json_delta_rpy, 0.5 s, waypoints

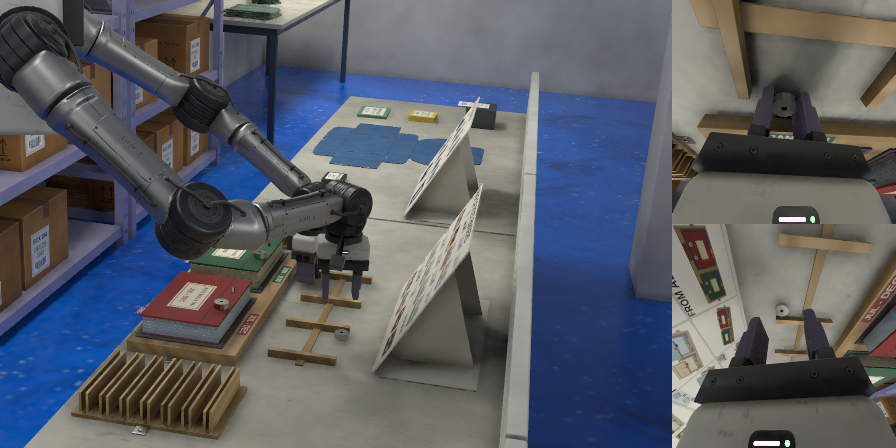R 587 -212 124, 0 0 -100, -99 14 0, 45. L 590 114 19, 0 0 -100, -48 -88 0, 26. Base. Camera 180 -1899 862, 21 92 -33, 98 -20 6

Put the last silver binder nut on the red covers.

{"right": {"position": {"x": 0.3, "y": 0.4, "z": 0.4}}, "left": {"position": {"x": -38.2, "y": 25.7, "z": 84.3}, "rotation": {"roll": 0.0, "pitch": 0.1, "yaw": 13.5}, "grip": 0.00}}
